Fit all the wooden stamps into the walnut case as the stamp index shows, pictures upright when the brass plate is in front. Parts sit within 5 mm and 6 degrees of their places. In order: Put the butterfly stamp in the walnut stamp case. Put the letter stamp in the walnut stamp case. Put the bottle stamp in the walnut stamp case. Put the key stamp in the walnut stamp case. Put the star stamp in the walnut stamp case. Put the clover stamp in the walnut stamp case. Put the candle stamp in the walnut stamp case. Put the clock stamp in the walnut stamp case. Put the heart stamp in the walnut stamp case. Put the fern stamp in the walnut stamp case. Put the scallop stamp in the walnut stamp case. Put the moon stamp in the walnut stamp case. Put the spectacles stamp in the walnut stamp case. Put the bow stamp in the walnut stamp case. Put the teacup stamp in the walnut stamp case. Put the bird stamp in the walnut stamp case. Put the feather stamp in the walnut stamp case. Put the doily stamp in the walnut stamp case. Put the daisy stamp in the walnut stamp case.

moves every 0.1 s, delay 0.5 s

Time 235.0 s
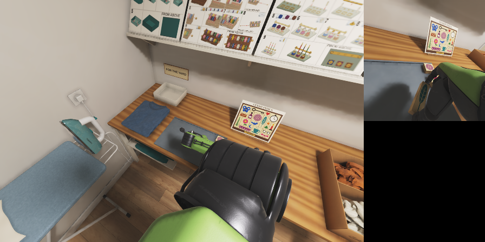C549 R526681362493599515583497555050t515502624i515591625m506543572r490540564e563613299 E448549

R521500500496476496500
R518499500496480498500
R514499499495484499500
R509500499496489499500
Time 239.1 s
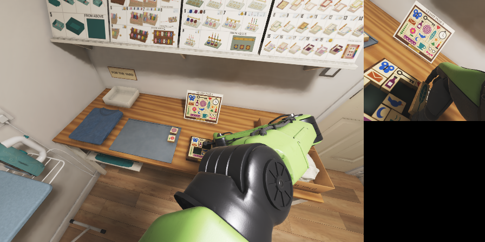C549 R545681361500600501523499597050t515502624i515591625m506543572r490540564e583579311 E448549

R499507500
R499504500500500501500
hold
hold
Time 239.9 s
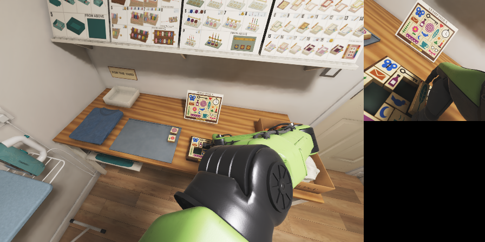C549 R545685362499600500523500597050t515502624i515591625m506543572r490540564e583585307 E448549

R500504500
R500505500500500499500
R500506500
R500506500500500500500
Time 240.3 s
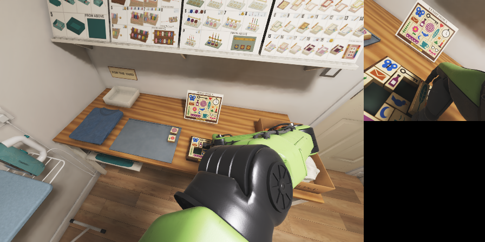C549 R545686362499600500523500597050t515502624i515591625m506543572r490540564e583585307 E448549

R500505500
R500504501
hold
hold
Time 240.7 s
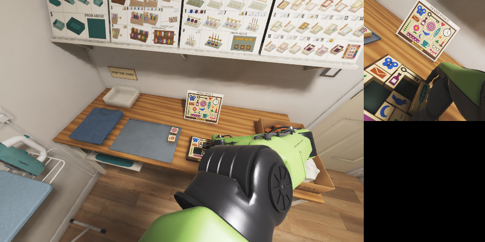C549 R545688362500600500522500598050t515502624i515591625m506543572r490540564e582588305 E448549

R500500499
hold
R500500499500500500500
hold
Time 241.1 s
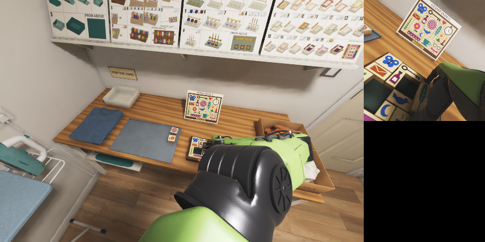C549 R545690362500600500522500598050t515502624i515591625m506543572r490540564e582591304 E448549

Rt500501500
Rt501500500i500499500
Rt500498500i500502500
Rt500497500i500503500
Rt500497500i500504500
Rt500498500i500502500m500500501r500500501
hold
Rm500500502r500500502
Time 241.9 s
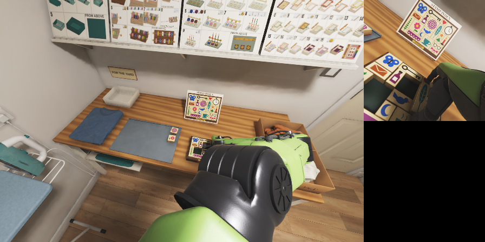C549 R545690362500600500522501598051t515501624i515592625m506543572r490540564e582591303 E448549

Rt500501500
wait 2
R499490501501501500500t500509500i500491500
R496482501502504500500t500504501i500497501
R490486502504512500500t500504500i500497500m500500499r500500499
R485494504505521500500t500505500i500496500m500501500r500500501
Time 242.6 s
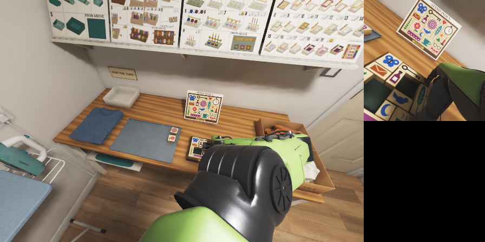C549 R545690362500600500522501598055t515499624i515595625m506543574r490540566e582591303 E448549

R480499506505527501500t500503500i500493500r500500501
R477499507505530503500t500504500i500496500m500500501r500500501
R476499508504531504500t500499500i501500500
R476500508503531504500t500501500i501500500m500500499r500500498
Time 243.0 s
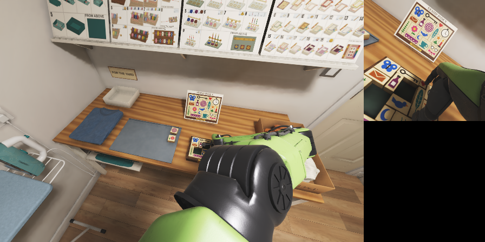C549 R542685363500600504534496594047t515504625i515590626m506543574r490540566e582588306 E448549

R476500508502531503500t500502500i500498500m500500499r500500499
R476499508501531503500t500501500i500499500
R475499509501531503500t500501500i500499500m500500499r500500499
R474499510500531502500i500499500m500500501r500500501
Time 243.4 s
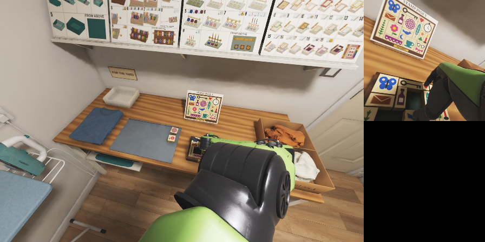C549 R534684366499599510568493573041t515508625i515585626m506544575r490540567e571606301 E448549

R472500510498531501500t500501500m500500499r500500499
R471500511496530500500m500500501r500500501
R473499511495526499500t500501500i500499500m500500499r500500499
R476499509494522499500t500501500i500499500m500500501r500500501
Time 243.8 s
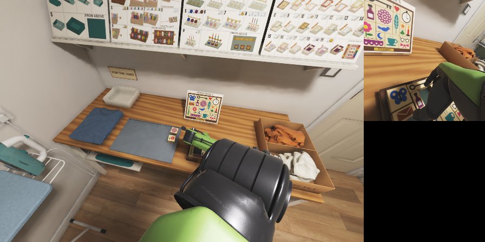C549 R523684370499599513594497534040t515509625i515584626m506544573r490540565e551619304 E448549

R481499507495516499500t500502500i500498500m500500499r500500499
R486499505496511500500t500501500i500501500m500500501r500500501
R493500502497506500500i500501500
R498499501499502500500
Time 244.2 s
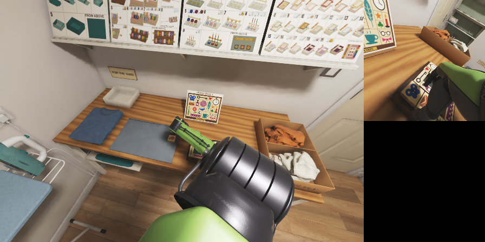C549 R511685374503600508600498490039t515510625i515583626m506544574r490540565e526621314 E448549

hold
R501500500
B501500499
B508500498
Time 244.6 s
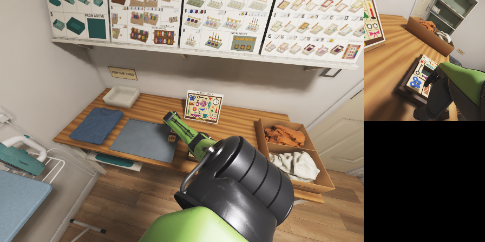C549 R505685376505600500596495472038t515511625i515583626m506544574r490540566e512616321 E448549

B522500497
B537500495
Rt500499500 B548500493
B555500491
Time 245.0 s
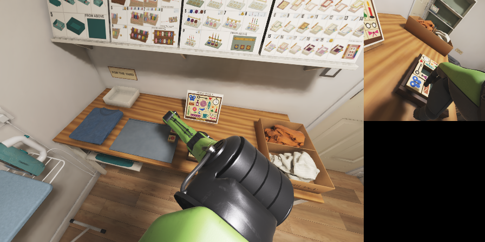C549 R505684376505600500596496472038t515511625i515583626m506544574r490540566e512616321 E448549

B557499491
B553499491
B544500494
B532500497
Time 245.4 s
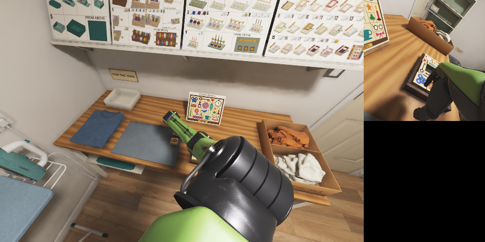C549 R505685376505600500596496472038t515511625i515583626m506544574r490540566e514616320 E448549

B517500497
hold
hold
hold
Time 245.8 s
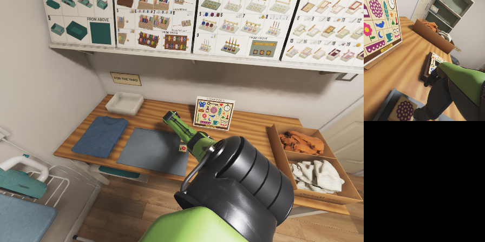C549 R505685376505600500596495472038t515510624i515583626m506544574r490540566e513616321 E448549

hold
hold
hold
hold
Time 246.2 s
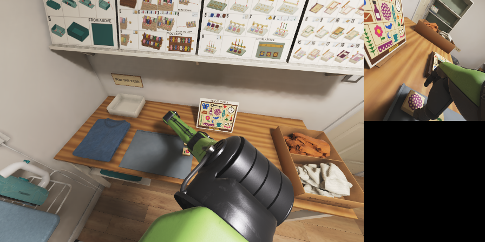C548 R505684376505600500596496472038t515510624i515583626m506544574r490540566e512617322 E448549

R501500499
R500507499500500501500
R499515500500499502500
R500519500500499502500
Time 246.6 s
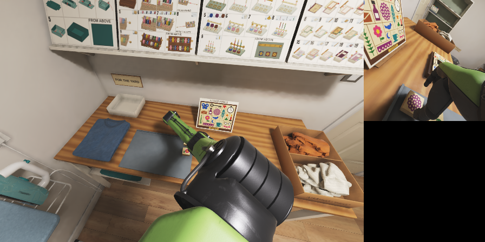C549 R505685376505600500596495472038t515510624i515583626m506544574r490540566e513616321 E448549

R500519499500500502500
R500516499500500502500
R500512499500500502500
R500507500
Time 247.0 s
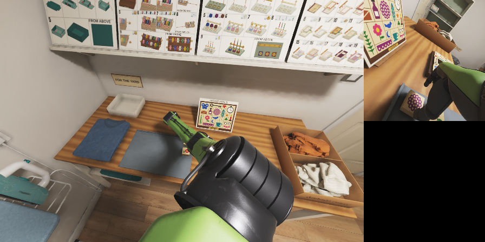C549 R505689376503600500596497473038t515510624i515583626m506544574r490540566e511616321 E448549

hold
hold
hold
Rt500504500i500496500
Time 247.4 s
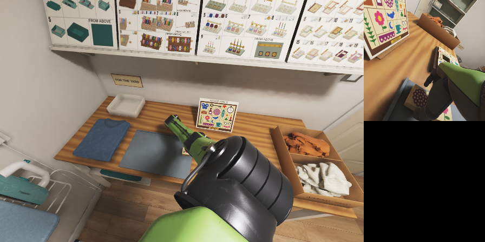C549 R505695376500600500596500473038t515510624i515583626m506544574r490540566e508616322 E448549

hold
Rt500504500i500496500
Rt500504500i500495500
Rt500504500i500495500
Rt500499500i500494500
Rt500501500i500498500m500500499r500500499
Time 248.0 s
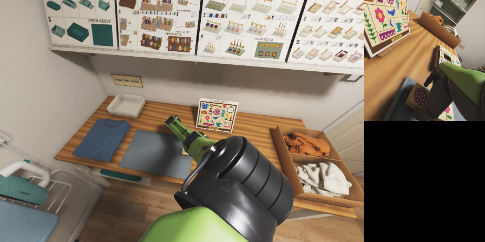C549 R505695376500600500596500473035t515512625i515581626m506544574r490540566e508616322 E448549

Rm500500498r500500498
R500496500
R500489500500500499500m500500498
R500481500500499498500t500504499i500497499r500500499
R500474499500498497500
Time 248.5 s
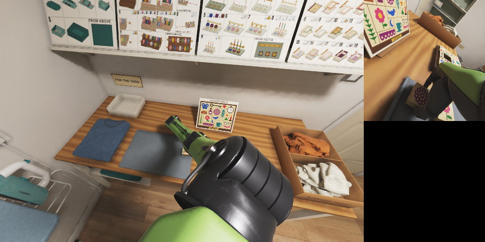C549 R505695376500600500596500473032t515513625i515577626m506544574r490540566e508616322 E448549

R501474499500496498500
R503478498500492499500t500503500
R505485497500489500500
R505493496500489501500
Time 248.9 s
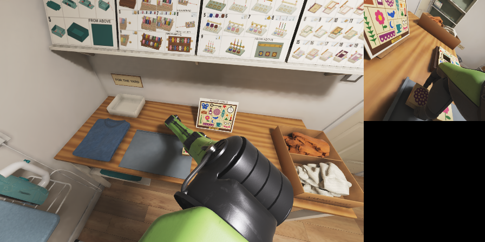C549 R505692376502600500596499473032t515513625i515577626m506544572r490540564e510616321 E448549

R504498496500490501500
R503500498500492501500
R502500499499494501500
hold
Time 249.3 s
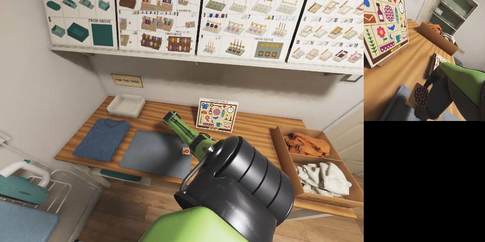C549 R506682375504600501598496482031t515514624i515577625m506544572r490540564e519619318 E448549

hold
hold
B496500498
B485500492
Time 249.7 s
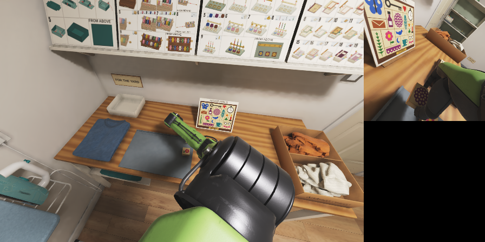C549 R508681374502600501600498496031t515514624i515577625m506544572r490540564e524620316 E448549

B470500483
B457501475
R505498497 B448502469
B443502467
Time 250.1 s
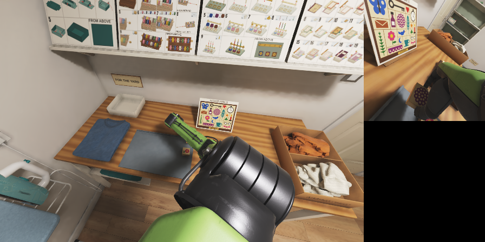C549 R508681374502600500600498498031t515514624i515577625m506544572r490540564e524620315 E448549

B444502469
B450501473
R498500500500500500500 B461501479
B475500486
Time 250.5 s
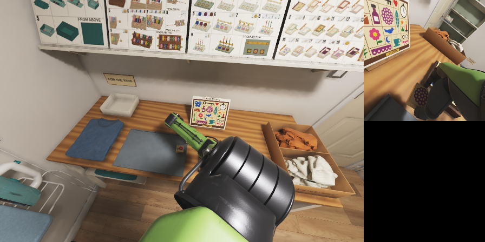C549 R508681374503600500600497497031t515514624i515577625m506544571r490540564e528620313 E448549

hold
hold
R497502502 B500500500
R498504501501500501500
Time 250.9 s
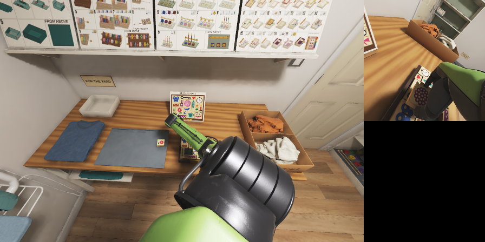C548 R507681374502600501600498498031t515514624i515577625m506544571r490540564e523620316 E448549

R500507499503500502500
R501509498502500502500
R498509500501499502500
R497506501
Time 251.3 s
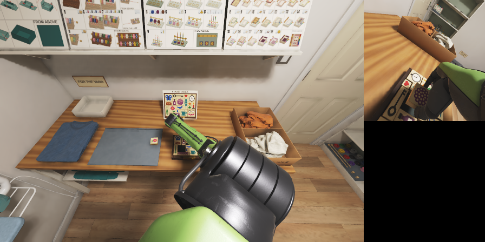C549 R508681374502600500600498498031t515514624i515577625m506544571r490540564e524620315 E448549

hold
hold
hold
hold
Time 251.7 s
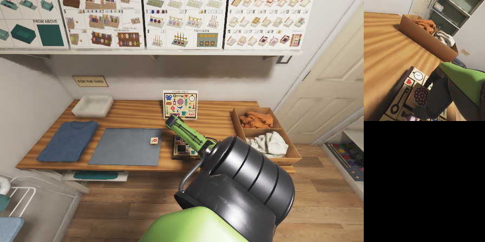C549 R507685374499600503600501498031t515514624i515577625m506544571r490540564e523621315 E448549

R501500499501501500500
R502501499
R503503499
R502505499
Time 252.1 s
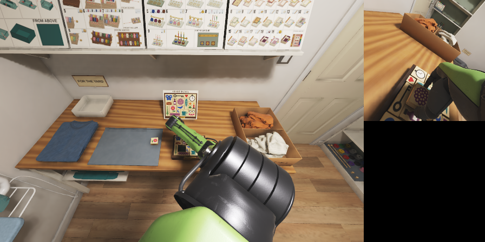C549 R507686374499600503600501498031t515514624i515577625m506544571r490540564e524621314 E448549

R500506499
R499506500500500501500
R500505500
R500505500
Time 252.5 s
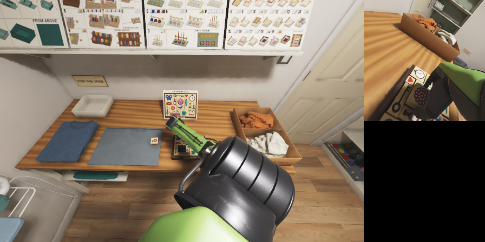C549 R508686374499600504600501498031t515514624i515577625m506544571r490540564e524621314 E448549

hold
hold
hold
Rt500501500i501499500
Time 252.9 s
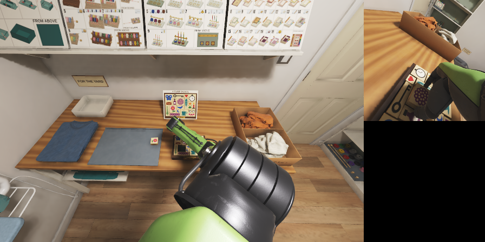C549 R508689374499600504600502497031t515514624i515577625m506544571r490540564e524622314 E448549

Rt500499500i500499500
Rt500498500i500502500
R500500500t500497500i500503500
hold
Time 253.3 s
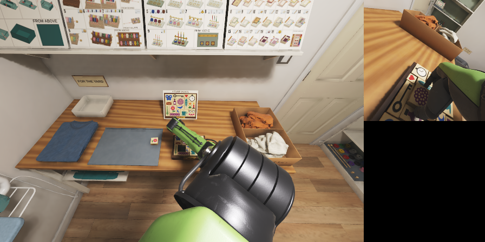C549 R508690374498600504600502497031t515514624i515577625m506544571r490540564e523622314 E448549

Rt500499500i500502500
hold
hold
hold
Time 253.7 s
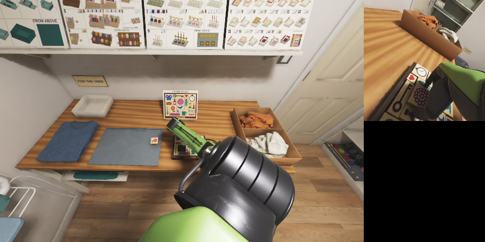C549 R508690374498600504600502497034t515512624i515578625m506544571r490540564e523622314 E448549

hold
R499493499t500499500i500502500
R498486499500501499500
R496487498499505498500i500503500m500500501r500500501
R494492496499508498500m500500502r500500502
R493496495498509498500
R493499495498509498500m500500502
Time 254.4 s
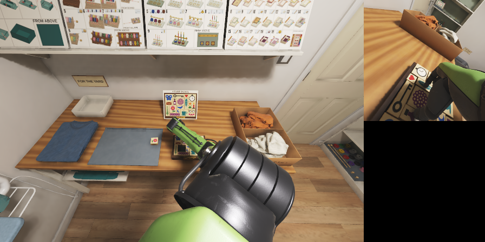C549 R508689374498600504600502497036t515511624i515580625m506544571r490540564e524622314 E448549

R493499496498509498500
R495500497499507499500
R497500498
R499500499500501500500
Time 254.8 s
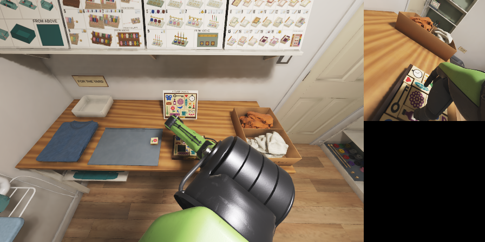C549 R506685372502600503599499488038t515510624i515583625m506544573r490540565e521621315 E448549

hold
hold
B501500501
B507500510
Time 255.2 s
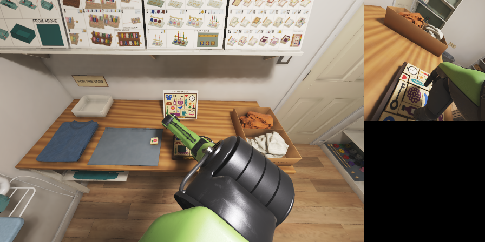C549 R504685371504600501598496478038t515510624i515583625m506544574r490540566e516620317 E448549

B518500527
R497500501 B530501545
B538502557
B541502561
B538502556
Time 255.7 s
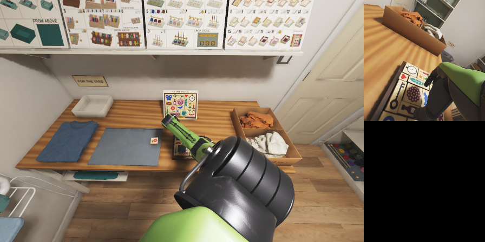C548 R503684371504600501597497478038t515510624i515583625m506544574r490540566e515620317 E448549

B531501545
B519501528
hold
R503499499
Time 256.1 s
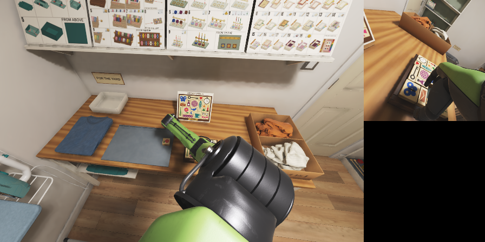C549 R503685371504600501597496478038t515510624i515583625m506544574r490540566e516620316 E448549

hold
hold
hold
hold
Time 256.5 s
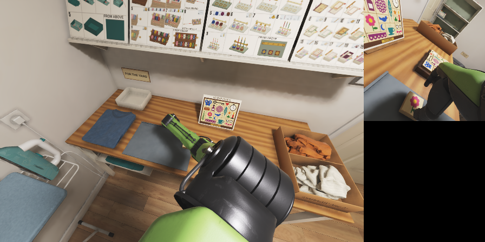C549 R504685371504600501597496478038t515510624i515583625m506544574r490540566e517620316 E448549

hold
hold
R500507499500500501500
R500516500
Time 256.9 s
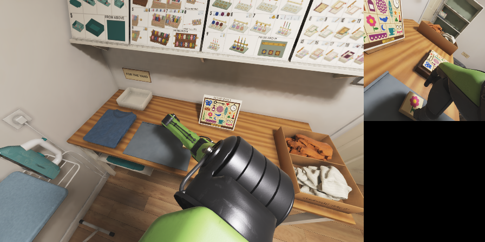C549 R504684371504600501597496478038t515510624i515583625m506544574r490540566e516620317 E448549

R500520500499500502500
R500519500499499502500
R500516499
R500512500500500502500
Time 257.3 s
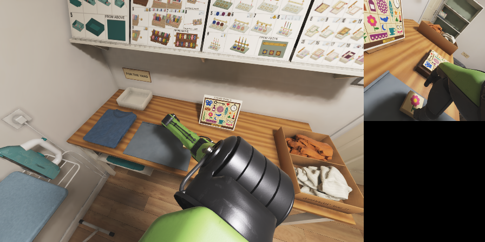C549 R503686371503600501598497478038t515510624i515583625m506544574r490540566e515620317 E448549

R500507500
hold
hold
hold
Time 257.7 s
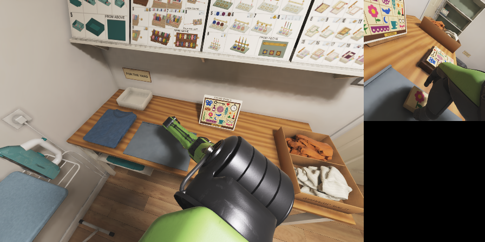C549 R504694371501600499598499479038t515510624i515583625m506544574r490540566e513620317 E448549

Rt500505500i500494500
hold
hold
Rt500504500i500495500
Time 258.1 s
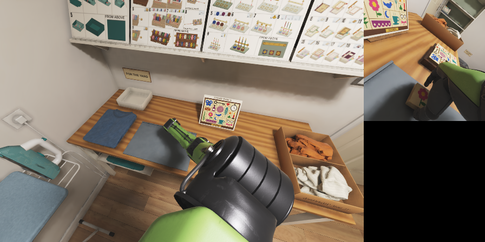C549 R504696371500600500598500479038t515510624i515583625m506544574r490540566e512620317 E448549

Rt501500500i500498500
Rt500501500m500500499r500500499
R499495500500500499500m500500498
R499486500t500503500i500498500r500500498
R500477500501499498500m500500498
R501469499501496498500
R505471498502489500500
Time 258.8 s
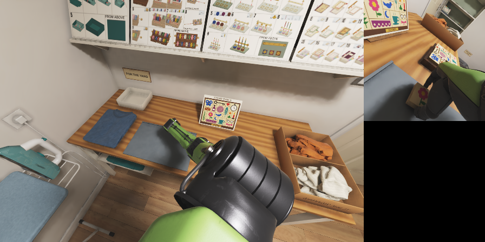C549 R504696371500600500598500479032t515514624i515577625m506544574r490540566e512620317 E448549

R509481498503479503500i501497500
R511492496503473504500
R511497497502470503500
R510500497501469502500
